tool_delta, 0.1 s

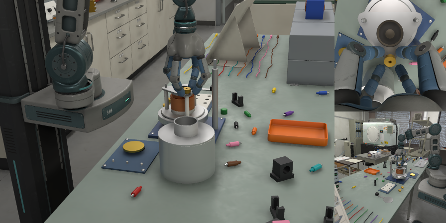R 37 416 1168, 0 100 0, 85 0 -53, 38, tips 0 -28 158, 28 0 157, 0 28 158, -29 0 158. Base. Camera 567, -2 39 92, 100 4 0

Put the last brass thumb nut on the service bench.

R499499500500501559501t500500500i500500500m500500500r500500500 B500500500
